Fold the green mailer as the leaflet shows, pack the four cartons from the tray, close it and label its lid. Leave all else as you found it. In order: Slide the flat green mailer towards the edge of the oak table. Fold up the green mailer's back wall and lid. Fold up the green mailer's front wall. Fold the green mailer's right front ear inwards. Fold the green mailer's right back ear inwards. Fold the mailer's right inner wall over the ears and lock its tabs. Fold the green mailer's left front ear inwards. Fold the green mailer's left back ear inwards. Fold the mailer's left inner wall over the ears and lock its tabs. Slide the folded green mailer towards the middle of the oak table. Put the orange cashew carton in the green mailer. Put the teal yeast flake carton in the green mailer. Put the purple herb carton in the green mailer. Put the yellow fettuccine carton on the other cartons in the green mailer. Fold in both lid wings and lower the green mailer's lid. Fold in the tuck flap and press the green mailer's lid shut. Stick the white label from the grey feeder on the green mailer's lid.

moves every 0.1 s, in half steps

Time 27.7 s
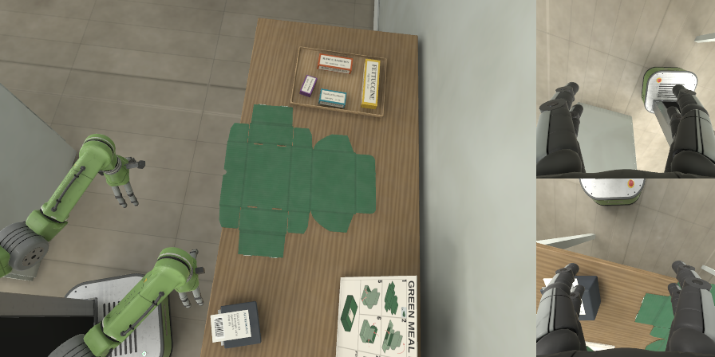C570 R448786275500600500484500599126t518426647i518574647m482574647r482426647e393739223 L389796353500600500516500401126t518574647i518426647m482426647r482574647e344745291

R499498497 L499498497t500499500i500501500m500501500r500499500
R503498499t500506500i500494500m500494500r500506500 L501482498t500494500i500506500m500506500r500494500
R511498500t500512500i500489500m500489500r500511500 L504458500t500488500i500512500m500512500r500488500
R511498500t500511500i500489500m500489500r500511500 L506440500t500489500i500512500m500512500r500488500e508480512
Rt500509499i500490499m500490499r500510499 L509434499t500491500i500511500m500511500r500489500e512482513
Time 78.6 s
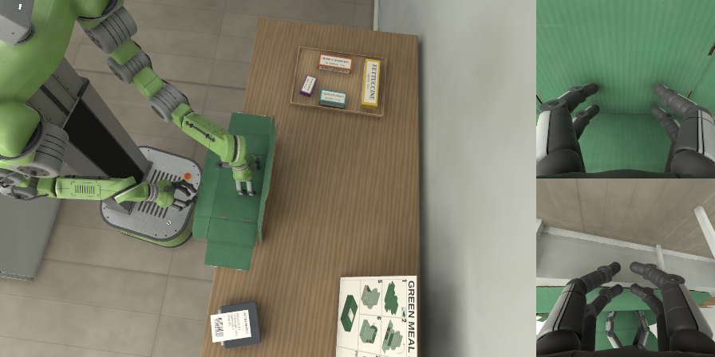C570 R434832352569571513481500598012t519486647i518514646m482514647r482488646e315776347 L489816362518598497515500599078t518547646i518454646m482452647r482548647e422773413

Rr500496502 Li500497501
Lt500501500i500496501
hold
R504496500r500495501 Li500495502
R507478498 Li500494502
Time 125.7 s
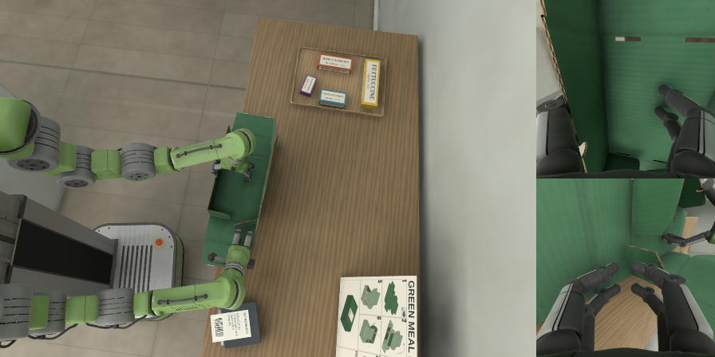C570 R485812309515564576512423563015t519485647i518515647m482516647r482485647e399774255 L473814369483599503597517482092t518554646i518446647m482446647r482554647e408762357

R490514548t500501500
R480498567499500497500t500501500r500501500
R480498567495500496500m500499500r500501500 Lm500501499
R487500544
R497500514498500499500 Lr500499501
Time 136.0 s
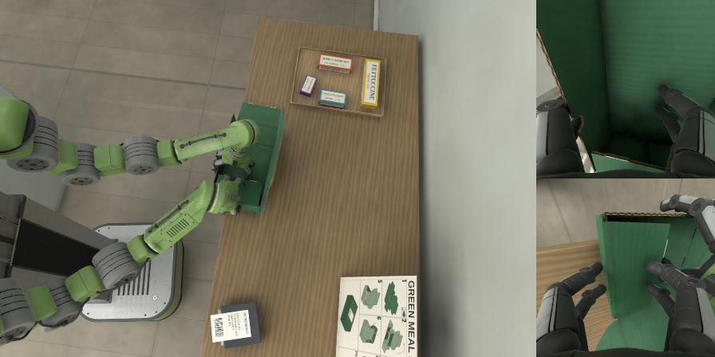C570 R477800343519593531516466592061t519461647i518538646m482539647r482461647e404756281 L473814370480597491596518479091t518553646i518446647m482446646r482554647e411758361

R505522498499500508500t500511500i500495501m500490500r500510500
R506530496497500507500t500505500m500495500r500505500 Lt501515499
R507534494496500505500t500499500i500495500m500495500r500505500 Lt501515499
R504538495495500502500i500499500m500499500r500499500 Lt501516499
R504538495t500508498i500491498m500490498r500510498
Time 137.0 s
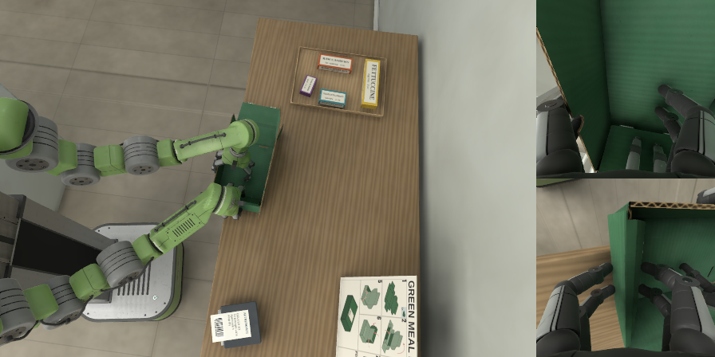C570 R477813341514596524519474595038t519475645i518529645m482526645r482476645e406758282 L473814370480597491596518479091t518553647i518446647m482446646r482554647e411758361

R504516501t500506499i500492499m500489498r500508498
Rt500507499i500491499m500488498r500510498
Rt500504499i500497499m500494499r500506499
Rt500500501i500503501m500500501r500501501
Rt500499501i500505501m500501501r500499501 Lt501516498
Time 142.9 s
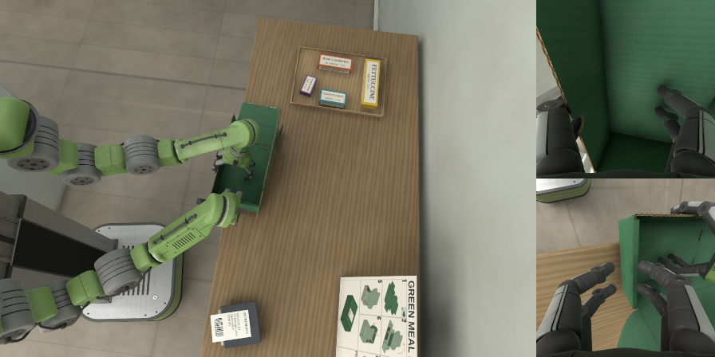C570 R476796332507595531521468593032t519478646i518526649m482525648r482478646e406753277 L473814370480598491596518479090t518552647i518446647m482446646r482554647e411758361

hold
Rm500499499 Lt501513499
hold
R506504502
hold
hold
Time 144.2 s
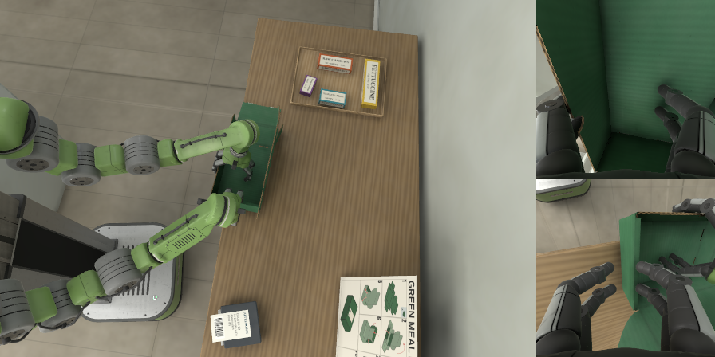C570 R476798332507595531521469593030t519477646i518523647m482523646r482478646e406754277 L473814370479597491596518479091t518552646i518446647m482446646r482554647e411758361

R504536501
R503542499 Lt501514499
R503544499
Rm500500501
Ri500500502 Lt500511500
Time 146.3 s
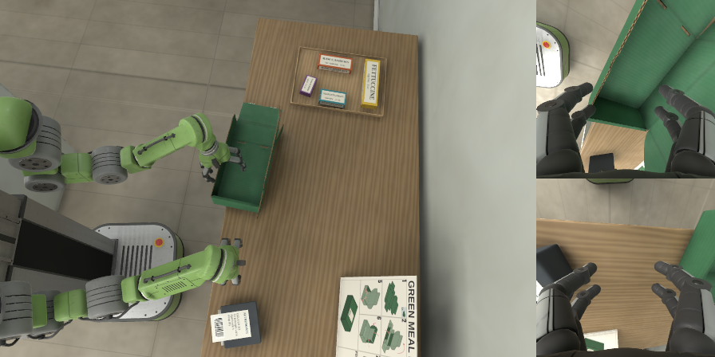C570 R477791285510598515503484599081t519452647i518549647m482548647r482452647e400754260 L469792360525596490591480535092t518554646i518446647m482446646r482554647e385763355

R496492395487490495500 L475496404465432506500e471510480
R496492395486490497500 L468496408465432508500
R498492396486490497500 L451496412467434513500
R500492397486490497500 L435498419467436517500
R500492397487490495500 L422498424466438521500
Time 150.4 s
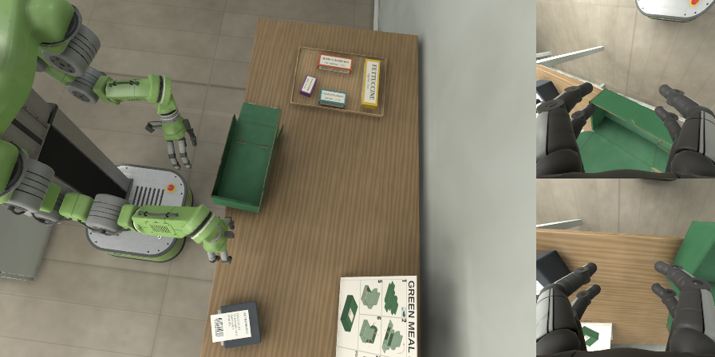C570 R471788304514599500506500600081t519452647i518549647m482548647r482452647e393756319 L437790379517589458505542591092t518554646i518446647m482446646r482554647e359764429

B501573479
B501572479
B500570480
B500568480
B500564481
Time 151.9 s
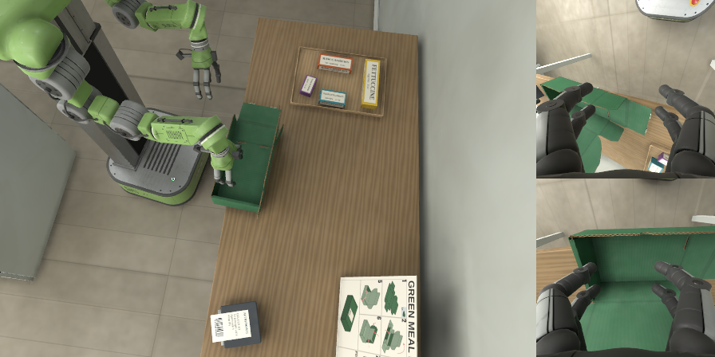C570 R475788362514599497522500598081t519452647i518549647m482548647r482452647e400756389 L453790441510589456519542589092t518554646i518446647m482446646r482554647e384764502

hold
hold
hold
hold
hold
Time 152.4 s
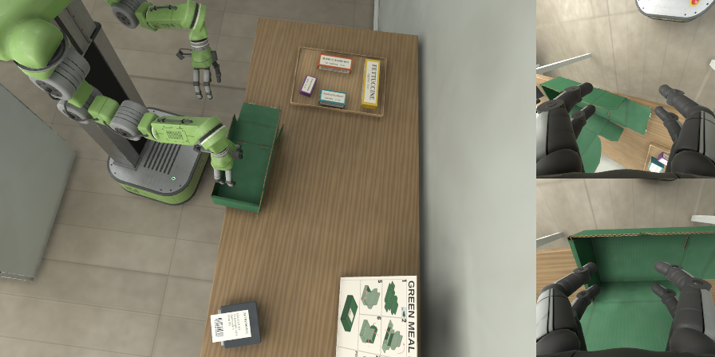C570 R474788362514599497522499598081t519452647i518549647m482548647r482452647e400756389 L453790441510589456519542589092t518554646i518446647m482446646r482554647e384764503

hold
R511526532503500519500 Lt500496500i500506500m500506500r500495500
R520556557508500535500 Lt500490500i500511500m500512500r500489500
R520580559507500537500e554480511 Lt500490500i500512500m500512500r500488500
R511590543505500526500e533506509 Lt500492500i500512500m500512500r500488500
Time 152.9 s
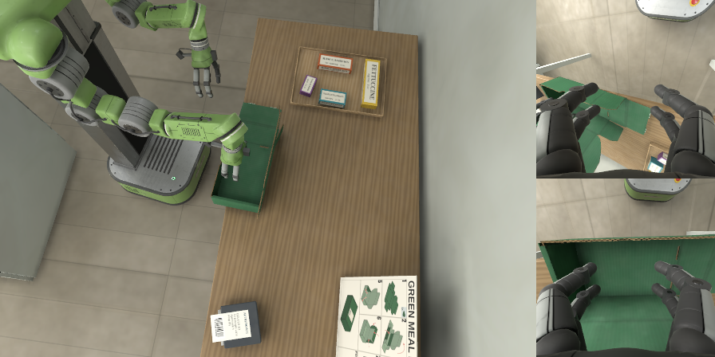C570 R477797370495600501522500598081t519452647i518549647m482548647r482452647e408753391 L453790441510589456519542589075t518546646i518455647m482455646r482545647e384764503

R496600526 Lt500495500i500512500m500512500r500488500
R482596512501498503500 Lt500495500i500512500m500512500r500488500
R467560506 Lt500494500i500512500m500512500r500488500
R455522506501494498500 L496506499499500502500t500490500i500512500m500512500r500488500
R450500506501490498500 L501542487491500512500t500488500i500512500m500512500r500488500
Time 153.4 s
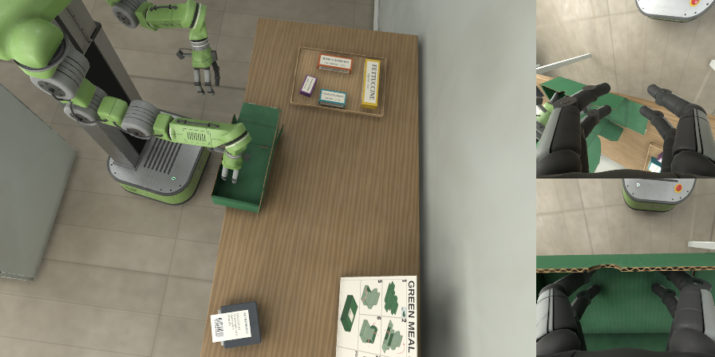C570 R472816374490599502520500598081t519452647i518549647m482548647r482452647e404762393 L453791441509589456519542589048t518536646i518472647m482472647r482528647e384764503

R451498504500486500500 L503580475483502521500t500488500i500512500m500512500r500488500
R469500503499490502500 L504598463474502526500t500488500i500507500m500510500r500490500
R493498497500496500500 L502594451468502526500t500488500i500505500m500505500r500494500
R526492484498500493500i500499500 L497574432451502520500t500494500r500498499
R550486470497500486500 L495548421441502513500t500492497i500516494m500515494r500485494
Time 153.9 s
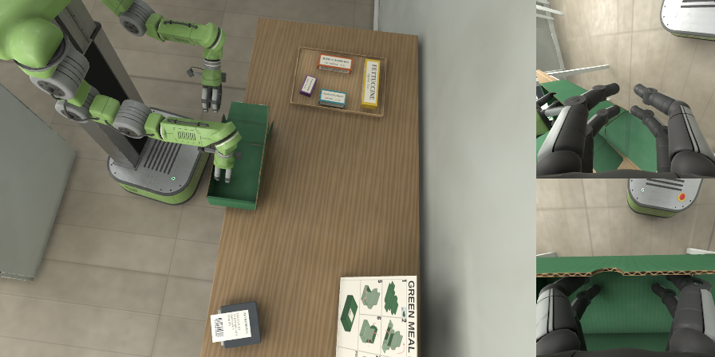C570 R468815374492600501514500599081t519452647i518548647m482548647r482452647e399763393 L453811429491576435510565575018t518518646i518484647m482484647r482515647e388772500

R562486458497500480500 L496522445455500506500t500498500i500502500m500502500r500499500
R561492449496500473500 Lt500496499i500505498m500505498r500495499
R559494444495500468500 Lt500488496i500514494m500514494r500486494
R553496448495500470500 Lt500501501i500497501m500497501r500502501
R533510466497500480500 L498498499t500503502i500493503m500493503r500507503
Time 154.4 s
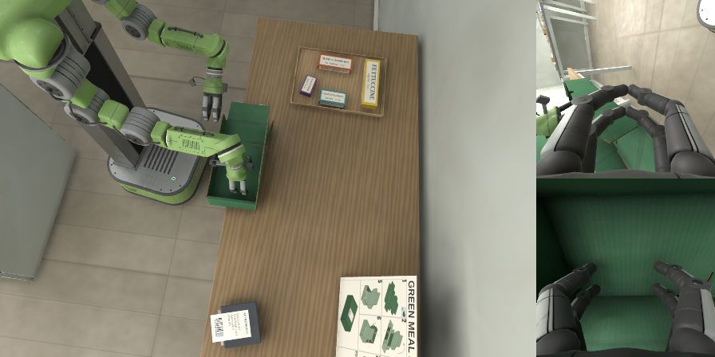C570 R484813361513599498514500599080t519452647i518548647m482548647r482452647e405766388 L452814422489562422508579561000t518510644i518496643m482494644r482507644e388776500

R513526488 Li500490504m500492503
R501536498
R499534502 Le500546500
R497536501 Lr500501500
R497536501
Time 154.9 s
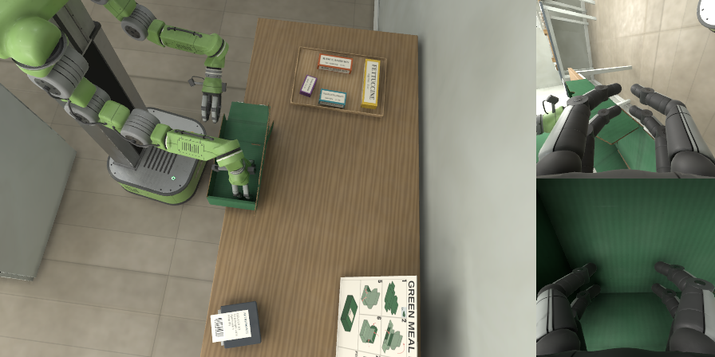C570 R486816360518598498513500599081t519452646i518548645m482548647r482452647e405768388 L452813422489561422509579561012t518514646i518486647m482486647r482514647e388777500

hold
Ri500499502
hold
Rt499499501i500499503
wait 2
Ri500499503 L504502495
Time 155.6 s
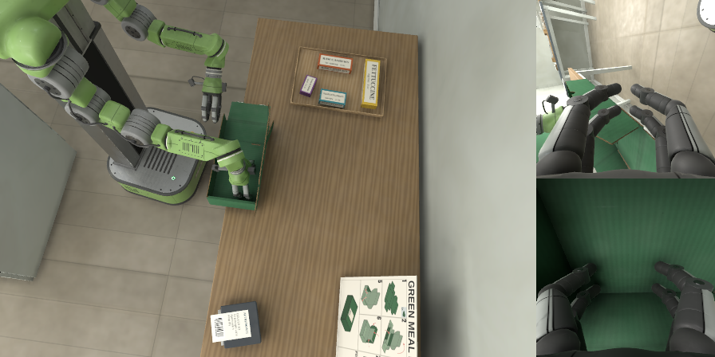C570 R486816359517599498514499599080t518452646i518548646m482548647r482452647e405768387 L452813422489561422509579561012t518514646i518486647m482486647r482514647e388777500

Rt500499501 L507502492
L509502493
Ri500499503
L503502497
hold
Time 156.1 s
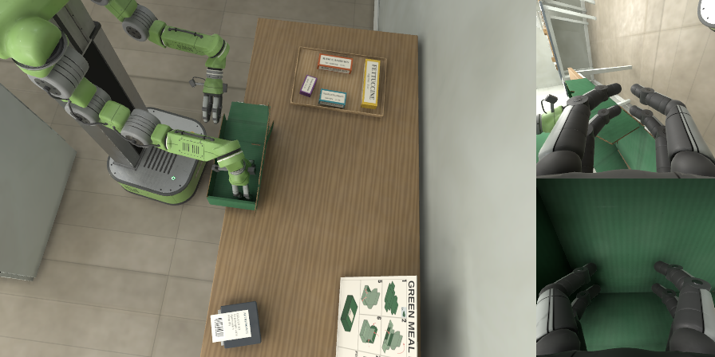C570 R486816359517599499513499599080t519452647i518548647m482548647r482452647e405767387 L453814422489561422509579561012t518514646i518486647m482486647r482514647e389778500

Ri500499502
L519500497
L545500496
L565500493
L571500489
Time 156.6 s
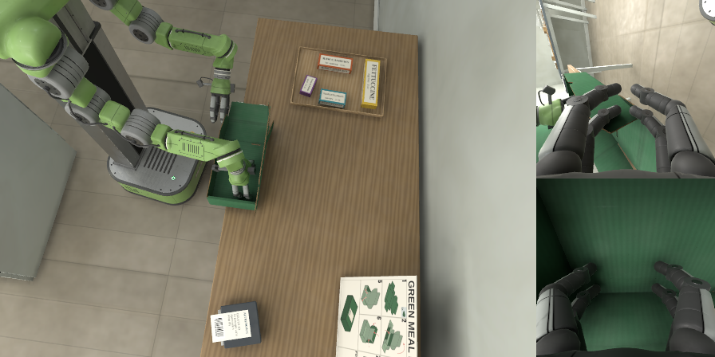C570 R486816359517599499513499599080t519452647i518548647m482548647r482452647e405767387 L461813421489561422509579561012t518514646i518486647m482486647r482514647e395778497

L566498481
L561498470
L554498457
Ri500499501 L543498446
L533500438504500501500
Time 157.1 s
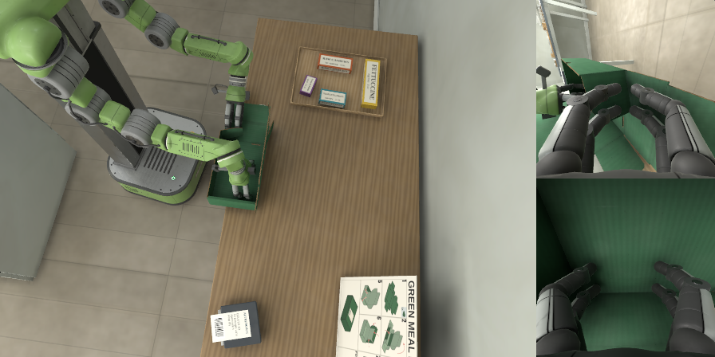C570 R486816359517599499513499599080t519452647i518548647m482548647r482452647e405767387 L474813412489561422509579561012t518514646i518486647m482487646r482514647e410778491

L526500433509500506500
Rt499498501 L518500432513500510500
L508502430519500512500
L495504431521500513500
R497538501 L481504434522502511500i500497501
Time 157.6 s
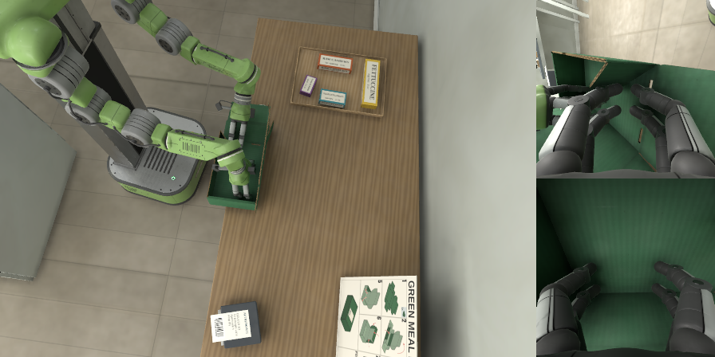C570 R486816359517599498513500599080t518452647i518548646m482548647r482452647e405767387 L475813395482570431502570571011t518514646i518488646m482486647r482514647e422773481

Rt499498500 L479504449517502507500
Ri500499502 Li500497501
hold
R497538501498500499500 L503502499
hold
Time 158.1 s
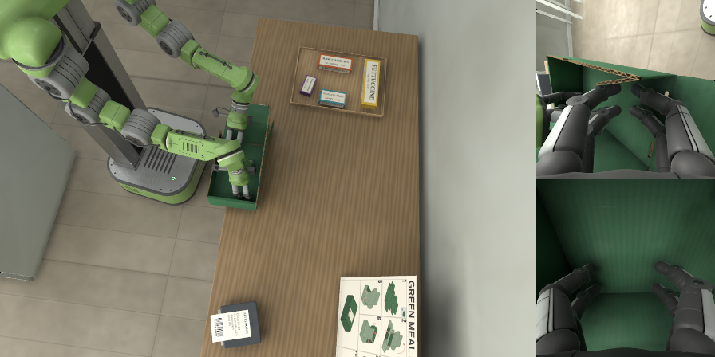C570 R486816359517599498514499599080t518452647i518548646m482548647r482452647e405767387 L473813391480573435502566575013t518514646i518486647m482486647r482514647e424771476

hold
Rt500498500
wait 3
Ri500499503 L511502515496498499500
L525500544487498495500
L525500568478498489500
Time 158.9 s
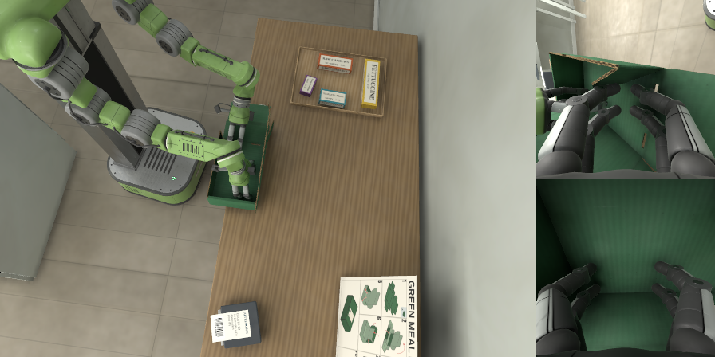C570 R486816359517599499513499599080t518452646i518549646m482548647r482452647e405767387 L476813396483570431503571571014t518514646i518485647m482486647r482514647e422772479

L511502580474498485500
L497504583477500487500i500501500
Ri500498502 L494502581487500490500
L516496575500500496500
Ri500499502 L552490566512500498500
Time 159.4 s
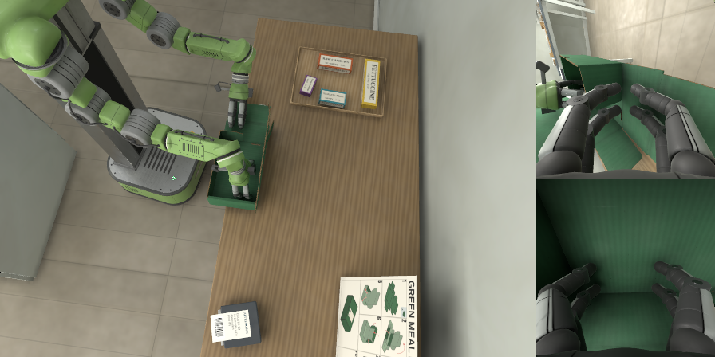C570 R486816359517598499513499599080t518452646i518548647m482548647r482452647e405767387 L477812417490563423509578562013t518514646i518486647m482486647r482514647e412777491

Rt500498501 L581484556518500498500
L594480550520500499500
L599484537515500500500
R497538501 L604490515511500500500
L607496495
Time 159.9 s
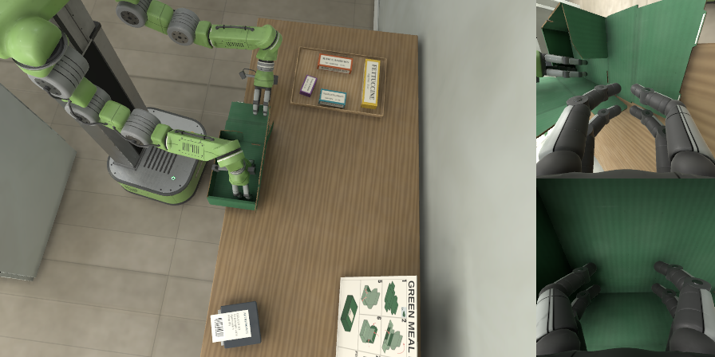C570 R486816360517599499513499599080t519452647i518548647m482548647r482452647e405768387 L501808427489571431510570571013t518514646i518486647m482486647r482514647e431770488

L610498483503500499500
L603502474498500499500
L589510460494498500500
L558524441489498500500
L519538419480498501500
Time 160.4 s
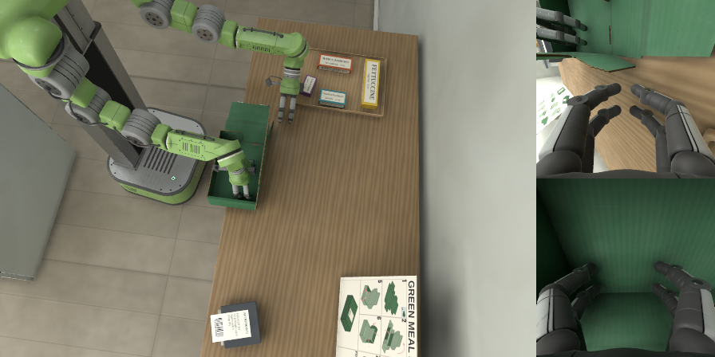C570 R486816360517599499513499599080t519452647i518548647m482548647r482452647e405767387 L522810418488567427510574566013t518514646i518486647m482486647r482514647e454760483

L493538424482498502500
L492524456489498500500
Rt499498500
hold
hold
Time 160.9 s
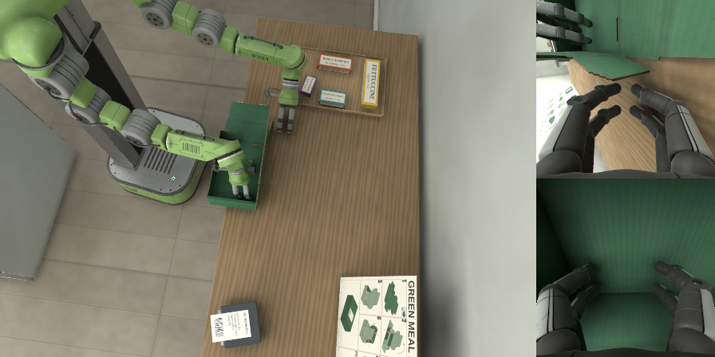C570 R486816359517599499513499599080t518452647i518548647m482548647r482452647e405767387 L520813410489561422509579561013t518514646i518486647m482486647r482514647e455762480

hold
hold
L500504496
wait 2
Ri500500502
hold
L498502499
L479502511
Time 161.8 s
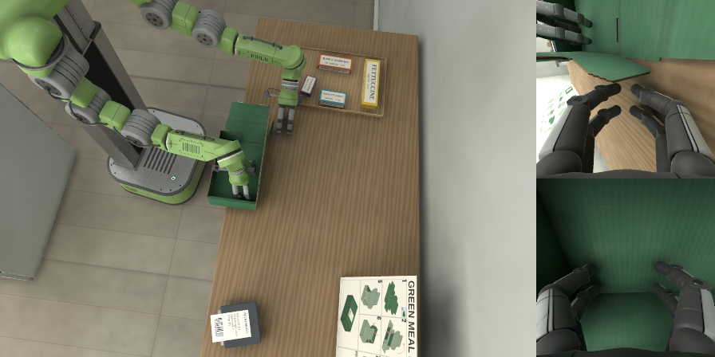C570 R486816359517599499513499599080t518452646i518548646m482548647r482452647e405767387 L520813410489561422509579561013t518514646i518486647m482486647r482514647e454762480

L456502524
L440502521
L435500511
L433500495
L436500481i500500499
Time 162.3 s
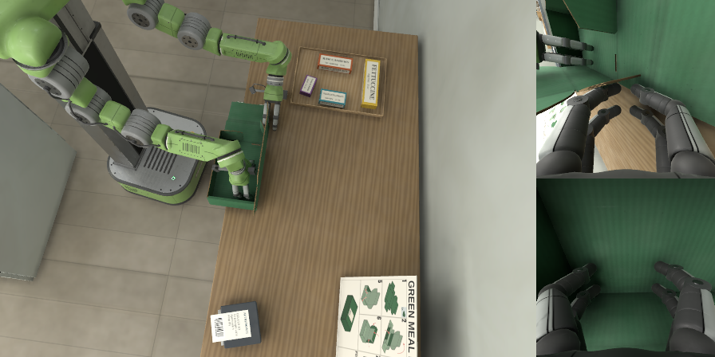C570 R486816359517599499513499599080t518452646i518548646m482548647r482452647e405767387 L505813414489562422509579561013t518514646i518486647m482486647r482514647e439771484

L442502466i500500499
L447502453
L457502444503500497500
L464502439507500492500
L473504433512500485500i500498501
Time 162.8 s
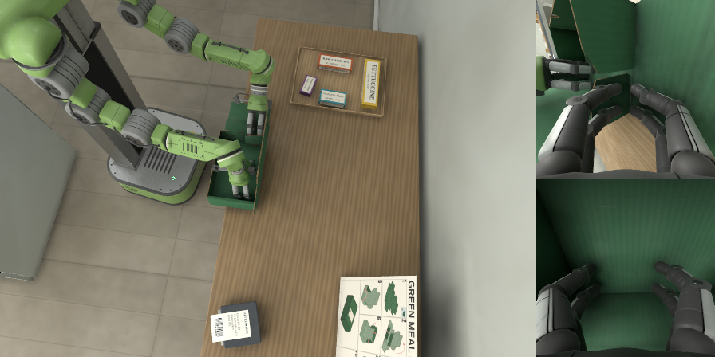C570 R486816359517599499513499599080t518452646i518548646m482548647r482452647e405767387 L492813403491564424511577563012t518514646i518487646m482488646r482514647e428774482

L483504429516500481500i500499501
Rt500499501 L500504429516498481500m500497501
L511504433514498486500m500497501
L513504456509498493500m500497501
Ri500499502 Lm500497501
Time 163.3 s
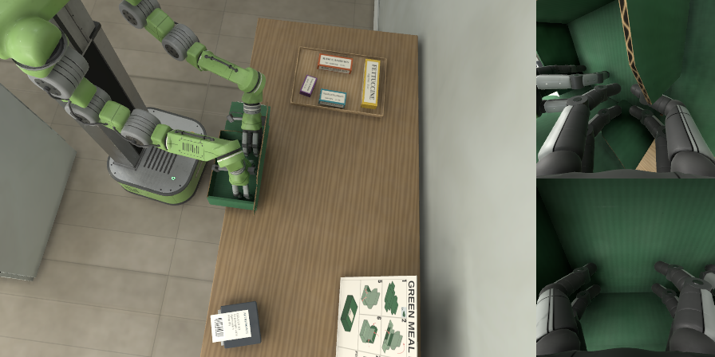C570 R486816359517599498513499599080t518453647i518549646m482548647r482452647e405767387 L492813387501573432520567572013t518514646i518485647m482487646r482514647e429772474

L503504497
Lm500498501
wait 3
Rt500498500
Lm500501500
L501502503499500502500
L496502533493502508500
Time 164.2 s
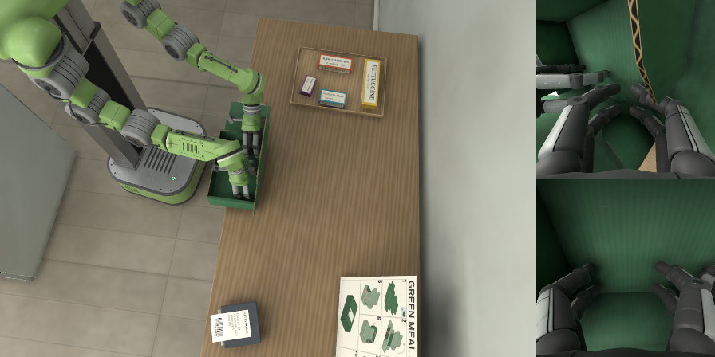C570 R486816359517599499513499599080t519452646i518548646m482548647r482452647e405767387 L491814388501573432520567572013t518514646i518485647m482485647r482514647e428772474

L494500564486502514500
Ri500498502 L509500581481502521500
L524502580480502524500m500500499
L535502580486502518500m500500499
L535504574494500510500
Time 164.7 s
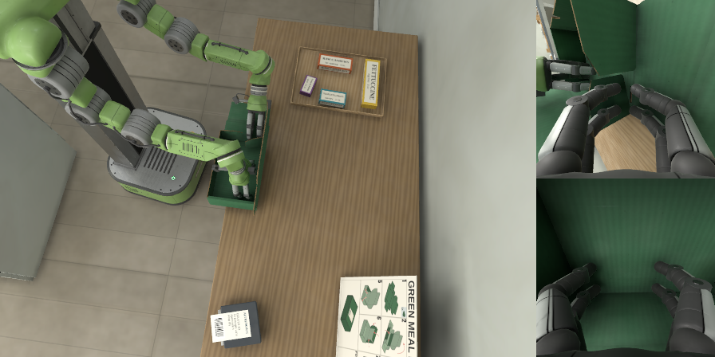C570 R486816359517599499513499599080t519452646i518548646m482548647r482452647e405767387 L494813406490562422510578561013t518514646i518486647m482486646r482514647e429774483

Rt499498501 L523502546499500504500
L509504516
hold
hold
L503502497
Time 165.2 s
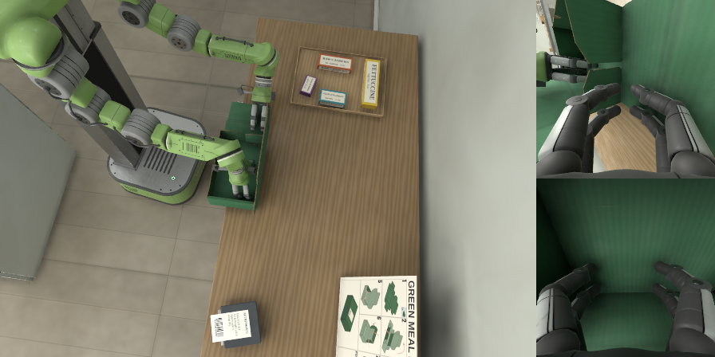C570 R486816359517599498513499599080t518452647i518548646m482548647r482452647e405767387 L496813412489561422509579561013t518514646i518486647m482486646r482514647e431774485

hold
Rt500499500 L504500501501500498500t500503500i500497500m500497500r500503500
L497484529507498492500t500509500i500492500m500491500r500509500
L493466551515498484500i500492500
L488446532525496469500
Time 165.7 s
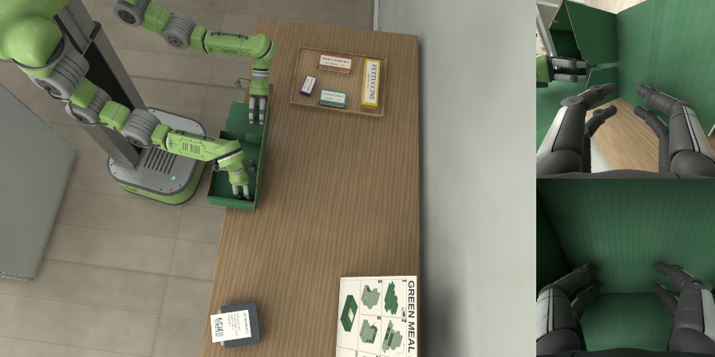C570 R486816359517599499513499599080t518452646i518548646m482548647r482452647e405767387 L495808420495567426514574566028t518522646i518479647m482478646r482521647e427774487

L488434493537494455500
L487428467545492447500
L488428459545492447500
L488430459545492447500
L490430460545492447500
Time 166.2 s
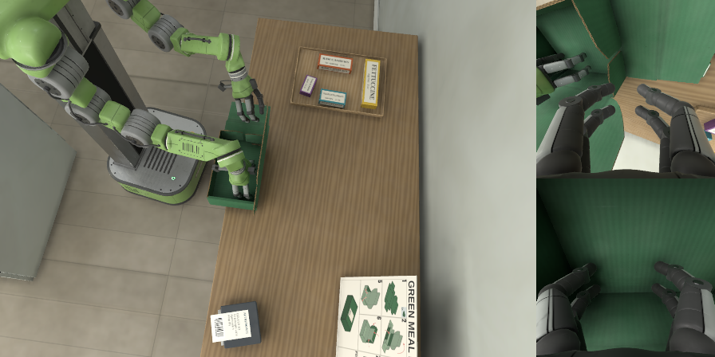C570 R486816359517599499513499599080t518452646i518548646m482548647r482452647e405768387 L493790413535583456534532588030t518523646i518477647m482477646r482523647e416771483

L489432461545492445500
L493438463542492448500
L511460472527494465500
L528486483
L540502492
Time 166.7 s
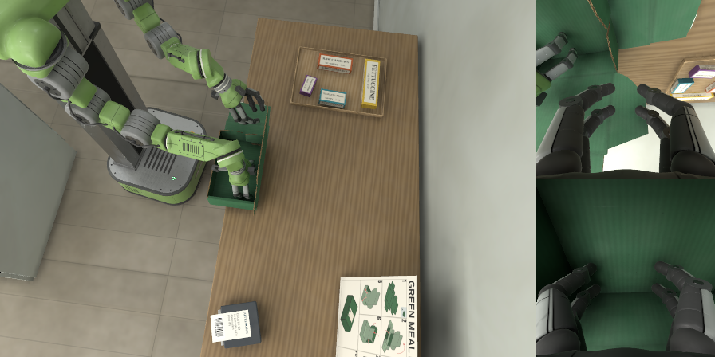C570 R486816359517598499513499599080t518452646i518548646m482548647r482452647e405768387 L495779407561576478535500594030t518523646i518477647m482477646r482523647e414769473

L539506494
L527506496
L505504498
L465508508
Ri500498503 L430518520498498499500
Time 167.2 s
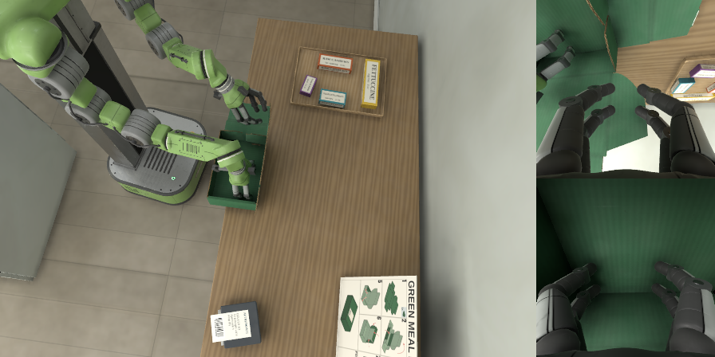C570 R486816359517599499513499599080t518452646i518549646m482548647r482452647e405767387 L494780408561576477535500594030t518523646i518477647m482477646r482523647e415769473

Rt499499501 L422540534497496497500
L432562542496496494500
L443578546495496491500
Ri500498502 L449582549493494491500
L449582549492494493500
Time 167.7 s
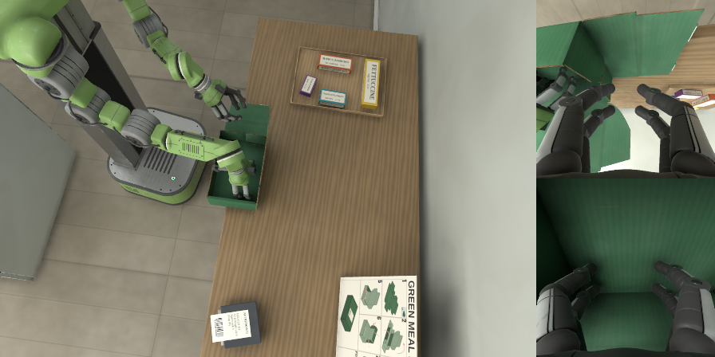C570 R486816359517599499513499599080t518452647i518548647m482548647r482452647e405767387 L477796419567571476531503595030t518523646i518477647m482477646r482523647e398779492

L447582548494494493500
L449582549495494491500
L449582549495494491500
Rt500499500 L449580547492496493500
L453580544492496493500
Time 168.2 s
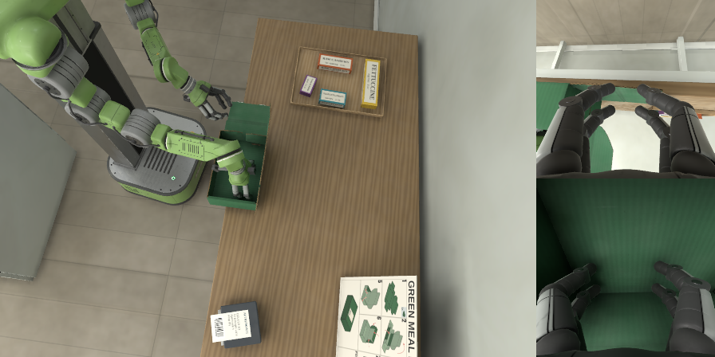C570 R486816359517598499513499599080t518452647i518548647m482548647r482452647e405767387 L463816432573564475527507596030t518523646i518477647m482477646r482523647e387782515

Ri500498501 L473588537494496493500
L501590524496496494500
L543574504
Ri500499502 L570550491
L558524490
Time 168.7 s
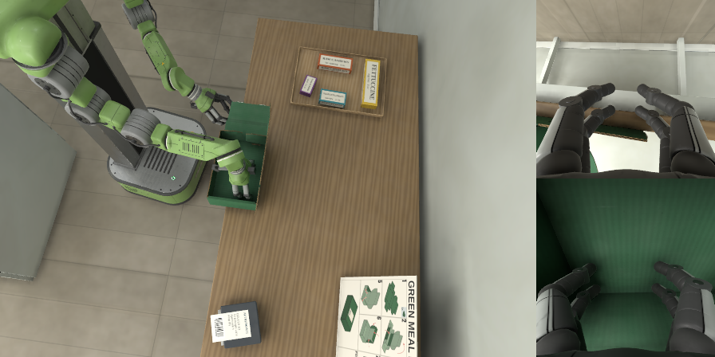C570 R486816360517598498513499599081t518452646i518548646m482548647r482452647e405768387 L469833436576560475525509596030t518523646i518477647m482477646r482523647e384784518

Rt500500501
L508502497
hold
L504498500499502502500t500503500i500497500m500497500r500503500
L503484503493510506500t500507500i500492500m500493500r500508500
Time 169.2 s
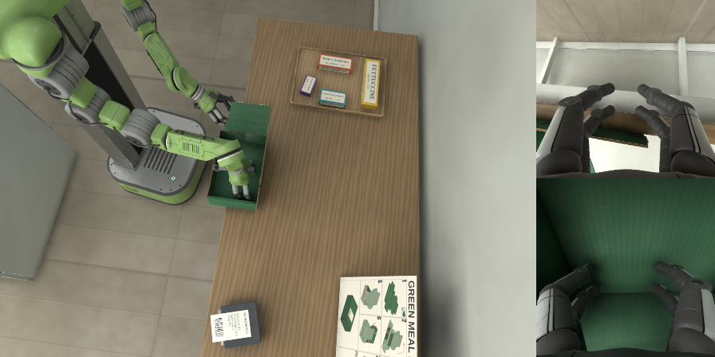C570 R486816359517598498513499599080t518452647i518548646m482548647r482452647e405768387 L470833436575561474526510596033t518525646i518476647m482475646r482524647e383785516

L505468510484520509500
L506460511477530508500e438480505
L509460510475532509500m500498500e437490486
Re489518506 L511460500473532509500m500498500e452502464
Rt501500500 L513458490472534511500
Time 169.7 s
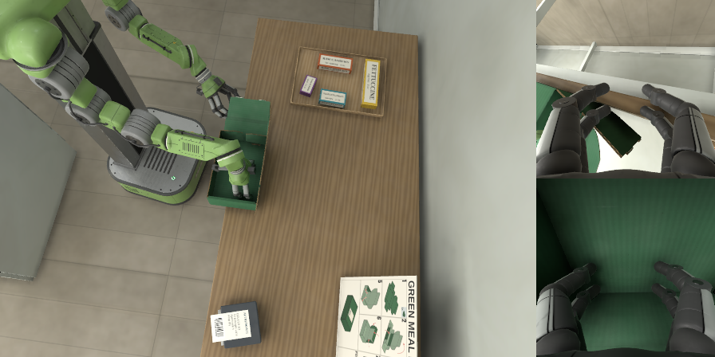C570 R486816359517598498513499599080t518452647i518548646m482548647r482452647e405768387 L471823437559558444547531583045t518530646i518469647m482469646r482531647e370782515

L513456477470534510500
L512454468470534510500
L510456463471532512500
L512456458475530514500
L511458451483522521500m500499501
